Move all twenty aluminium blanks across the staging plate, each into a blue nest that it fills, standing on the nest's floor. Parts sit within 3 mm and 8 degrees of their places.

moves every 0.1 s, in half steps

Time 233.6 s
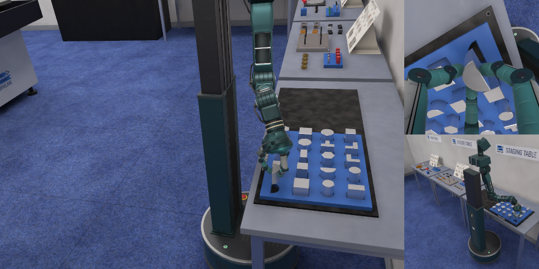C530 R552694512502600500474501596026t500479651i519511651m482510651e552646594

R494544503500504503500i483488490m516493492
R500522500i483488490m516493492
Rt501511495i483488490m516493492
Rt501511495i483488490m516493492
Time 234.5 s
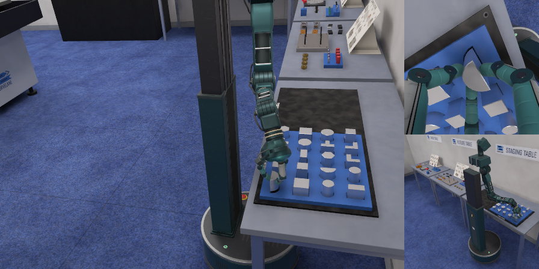C530 R551701512500600500475500597026t500479651i519511651m482510651e552646595

R503510500t501511495i483488490m516493492
R501510501t501511495i483488490m516494492
R500510500t501511495i483488490m516494493
R500510500t501511495i483488490m516494493
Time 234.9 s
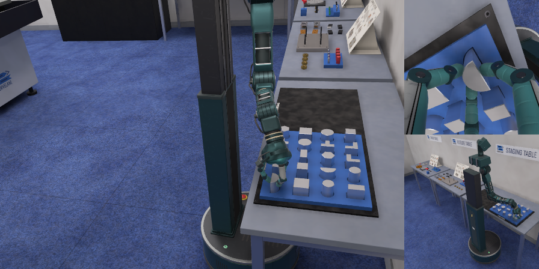C530 R552704513500600500475500597026t500479651i519511651m482510651e553646595

R500510500t501511495i483488490m516494493
R500510500t501511495i483488490m516493492
R500510500t501511495i483488490m516493492
R500508500t501511495i483488490m516494492
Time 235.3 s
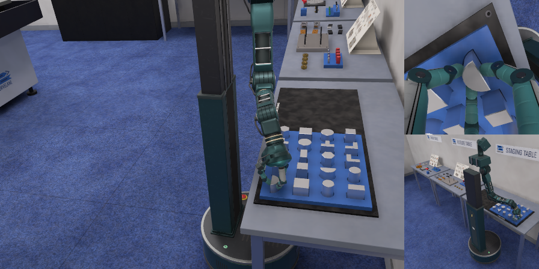C530 R552706513500600500475500597026t500479651i519511651m482510651e553646595

R500504500t501511495i483488490m516494492
Rt501511495i483487490m516494492
Rt501511495i483487490m516494492
Rt501511495i483487490m516494492
Rt500507497i488492494m511496496
Rt500502499i497498499m503499499
R500492500t500499500i501500500m499500500
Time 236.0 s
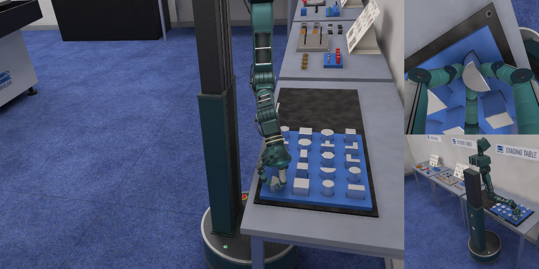C530 R552707513500600500475500597027t500479651i519511651m482511652e553646595

R500470500t500499500i501501500m499501500
R500444500t500498500i501501500m498501500
R500418503t500497500i501501500m498501500
R500400511t500492500i506504500m493504500
